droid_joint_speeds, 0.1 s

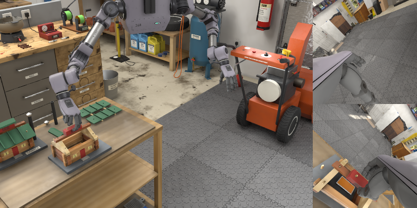R joints 23 41 75 52 -71 -43, 548 -554 927, 0 -18 -98, 88 47 -8, 35, tips 15 22 125, 23 71 125, 5 71 125, -12 41 62, -27 38 57. L joints -49 58 117 7 -29 52, 302 444 849, 0 0 -100, -100 0 0, 96, tips 15 12 123, 26 -105 124, 5 -106 125, -16 -106 122, -40 -102 103. Torso joints 513. Base. Camera 1870 -610 1755, -82 30 -49, 35 94 -1

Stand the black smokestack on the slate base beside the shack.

[0.03, 0.12, 0.25, 0.06, -0.20, 0.20, 0.64, 0.000, 0.000, 0.000, 0.000, 0.000, 0.000, 0.000, 0.000, 0.000, 0.000, 0.000, 0.000, 0.000, 0.000, 0.000, -0.01, 0.02, -0.01, -0.02, 0.02, 0.04, 0.00, 0.000, 0.000, 0.000, 0.000, 0.000, 0.000, 0.000, 0.000, 0.000, 0.000, 0.000, 0.000, 0.000, 0.000, 0.000, 0.000, 0.000, 0.000, 0.00]
